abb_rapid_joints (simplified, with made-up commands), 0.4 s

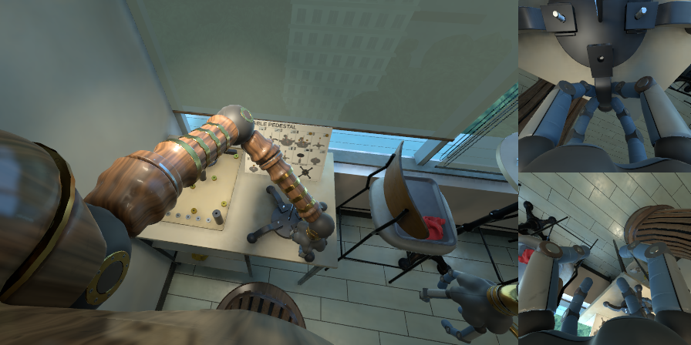R joints 107 88 -128 135 60 -65 -55, 304 -500 1133, 0 0 -100, 0 100 0, 80, tips 0 -50 179, 50 0 179, 0 50 179, -50 0 179. L joints 2 70 -132 98 55 -59 -69, 420 -85 934, 8 4 -100, 99 -8 8, 30, tips 0 26 177, 23 -7 177, 5 -23 177, -24 6 176. Torso joints 671. Base. Camera 103 17 1903, 52 17 -84, 31 -95 0
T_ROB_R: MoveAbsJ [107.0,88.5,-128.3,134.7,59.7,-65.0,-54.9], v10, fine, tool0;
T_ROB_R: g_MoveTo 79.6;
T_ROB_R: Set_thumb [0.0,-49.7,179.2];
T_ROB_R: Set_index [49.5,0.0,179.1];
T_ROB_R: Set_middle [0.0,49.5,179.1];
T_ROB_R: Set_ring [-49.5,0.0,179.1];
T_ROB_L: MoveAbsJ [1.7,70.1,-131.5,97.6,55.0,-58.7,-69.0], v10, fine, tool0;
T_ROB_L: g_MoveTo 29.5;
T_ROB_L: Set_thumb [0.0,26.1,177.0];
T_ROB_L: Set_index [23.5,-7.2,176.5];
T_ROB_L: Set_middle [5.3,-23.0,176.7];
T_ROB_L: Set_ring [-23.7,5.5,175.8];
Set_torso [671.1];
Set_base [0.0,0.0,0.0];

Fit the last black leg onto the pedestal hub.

T_ROB_R: g_MoveTo 79.4;
T_ROB_R: Set_thumb [0.0,-49.6,179.2];
T_ROB_R: Set_index [49.6,0.0,179.2];
T_ROB_R: Set_middle [0.0,49.6,179.2];
T_ROB_R: Set_ring [-49.6,0.0,179.2];
T_ROB_L: MoveAbsJ [2.5,70.1,-131.5,97.6,55.6,-57.4,-70.5], v10, fine, tool0;
T_ROB_L: g_MoveTo 14.9;
T_ROB_L: Set_thumb [3.0,6.1,165.5];
T_ROB_L: Set_index [-1.8,14.5,159.7];
T_ROB_L: Set_middle [-15.6,2.0,160.6];
T_ROB_L: Set_ring [-1.4,-15.5,161.6];
Set_base [-0.1,0.0,0.0];
